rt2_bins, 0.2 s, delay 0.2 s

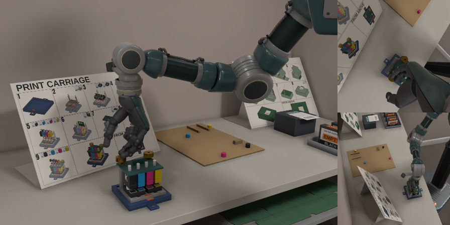R 527 14 134, 33 50 -80, -44 -67 -60, 37, tips 15 23 124, 25 76 126, 7 75 128, -10 40 66, -21 39 59. Base. Camera 54 692 445, 42 -87 -26, -90 -44 1

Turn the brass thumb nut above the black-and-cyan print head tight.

0 124 128 128 128 128 211 168 128 128 128 127 123 127 128 125 127 128 128 128 128 128 128 128 128 128
